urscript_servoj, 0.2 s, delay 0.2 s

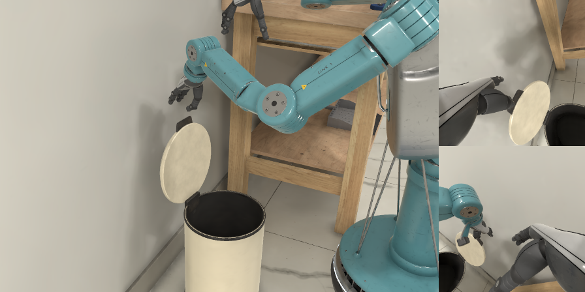R joints 99 3 -65 100 42 -112 76, 564 37 870, 0 0 -100, 100 0 0, 96, tips 15 -12 123, 21 106 124, 4 106 125. L joints 63 18 -33 79 37 -79 -3, 665 150 649, -12 8 -99, -84 52 14, 60, tips 19 -73 106, 27 -144 97, 4 -153 102. Torso joints 98. Camera 100 1255 1217, 35 -81 -47, -91 -41 2
servoj([1.7301, 0.0546, -1.1275, 1.7509, 0.7313, -1.9581, 1.3205]) # right
rq_move(0) # right
set_thumb([0.015, -0.012, 0.123]) # right
set_index([0.021, 0.106, 0.124]) # right
set_middle([0.004, 0.106, 0.125]) # right
servoj([1.1044, 0.3084, -0.5822, 1.3751, 0.6517, -1.3759, -0.0506]) # left
rq_move(94) # left
set_thumb([0.019, -0.073, 0.106]) # left
set_index([0.027, -0.144, 0.097]) # left
set_middle([0.004, -0.153, 0.102]) # left
set_torso([0.098])

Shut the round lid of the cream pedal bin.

servoj([1.7292, 0.0550, -1.1281, 1.7502, 0.7309, -1.9573, 1.3202]) # right
servoj([1.0620, 0.3036, -0.5907, 1.3406, 0.6349, -1.3080, -0.0692]) # left
rq_move(92) # left
set_thumb([0.019, -0.072, 0.107]) # left
set_index([0.027, -0.144, 0.096]) # left
set_middle([0.004, -0.152, 0.102]) # left
